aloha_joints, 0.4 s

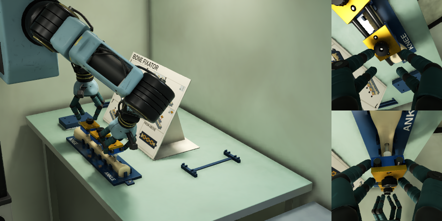R joints 45 47 -93 111 -112 38 61, 304 -26 90, -6 59 -80, -100 -1 7, 49, tips 18 -31 131, 19 34 131, -19 29 130, -19 -29 131. L joints 81 52 -124 128 -126 66 -129, 308 189 120, 5 5 -100, -80 59 0, 42, tips 18 31 132, 19 -28 130, -19 -26 131, -19 26 131. Torso joints 909. Base. Camera -315 -1367 795, 48 79 -37, 85 -52 0
[1.412, 0.909, -2.160, 2.236, -2.195, 1.152, -2.257, 0.38, 0.018, 0.031, 0.132, 0.019, -0.028, 0.130, -0.019, -0.026, 0.131, -0.019, 0.026, 0.131, 0.790, 0.823, -1.628, 1.945, -1.948, 0.658, 1.059, 0.44, 0.018, -0.031, 0.131, 0.019, 0.034, 0.131, -0.019, 0.029, 0.130, -0.019, -0.029, 0.131, 0.909, 0.000, 0.000, 0.000]

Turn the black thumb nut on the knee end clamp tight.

[1.413, 0.904, -2.160, 2.237, -2.196, 1.161, -2.255, 0.35, 0.018, 0.027, 0.131, 0.019, -0.028, 0.131, -0.019, -0.027, 0.131, -0.019, 0.027, 0.131, 0.787, 0.821, -1.630, 1.939, -1.950, 0.654, 1.056, 0.31, 0.018, -0.028, 0.130, 0.018, 0.028, 0.130, -0.019, 0.028, 0.130, -0.019, -0.027, 0.130, 0.909, 0.000, 0.000, 0.000]
